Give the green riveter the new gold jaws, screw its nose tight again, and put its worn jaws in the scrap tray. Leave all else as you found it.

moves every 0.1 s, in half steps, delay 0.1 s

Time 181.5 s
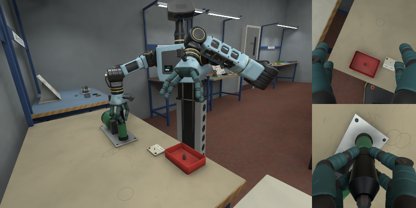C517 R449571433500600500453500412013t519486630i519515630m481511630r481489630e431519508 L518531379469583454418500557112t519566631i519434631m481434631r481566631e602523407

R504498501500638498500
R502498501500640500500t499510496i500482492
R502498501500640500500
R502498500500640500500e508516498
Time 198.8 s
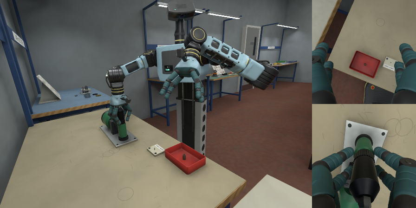C517 R449571433499600500433499426031t518476631i519524631m481524631r481476631e432520508 L518531378469583454418500557112t519566631i519434631m481434631r481566631e602523407

R501498504502360500500
R500500502500360500500
R500498502500362500500e495482497
R499498502500362500500
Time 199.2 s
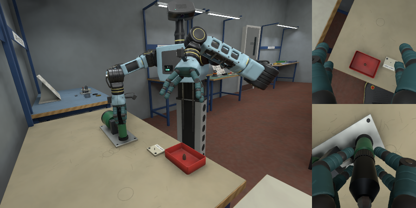C517 R449571433500600500521500402031t518476631i519524631m481524631r481476631e431518508 L518531378469583454418500557112t519566631i519434631m481434631r481566631e602523407

R500498502500362500500
R499498502500362500500
R501500504500362500500
R501500504500360500500
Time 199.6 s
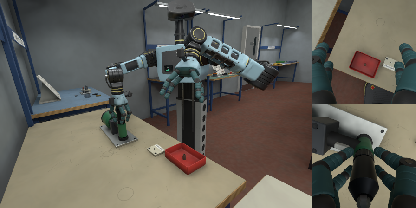C517 R449571433500600499587500451031t518476631i519524631m481524631r481476631e430515508 L518531378469583454418500557112t519566631i519434631m481434631r481566631e602523407

R500498502500360500500e499484496
R500498502500360502500
R500498502500362502500
R500500502500362500500
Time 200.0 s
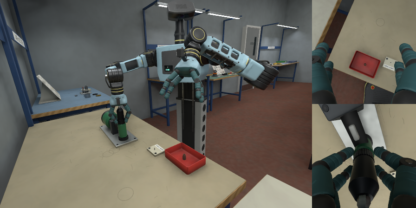C517 R449571433500600500595500532031t518476631i519524631m481524631r481476631e430513507 L518531378469583454418500557112t519566631i519434631m481434631r481566631e602523407

R500498502500362500500
R500498502500368500500
R501498504500408500500
R501500504500452500500
